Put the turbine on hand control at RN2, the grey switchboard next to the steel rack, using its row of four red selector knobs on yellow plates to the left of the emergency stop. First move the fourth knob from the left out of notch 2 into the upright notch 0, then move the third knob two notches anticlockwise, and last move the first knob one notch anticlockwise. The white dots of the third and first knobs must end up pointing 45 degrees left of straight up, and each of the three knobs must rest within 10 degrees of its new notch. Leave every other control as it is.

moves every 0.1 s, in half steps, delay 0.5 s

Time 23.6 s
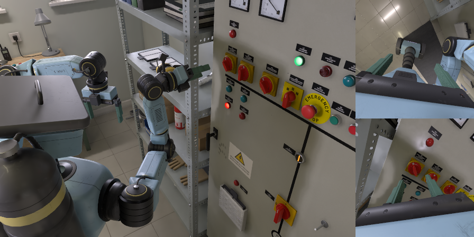C535 R522609477585501552538430440055e479683455 L431645457500600500597500474110e357606461

hold
hold
hold
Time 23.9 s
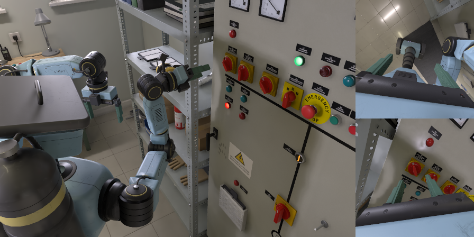C535 R522609477585501552538430440055e479683455 L431645457500600500597500474110e357606461

done
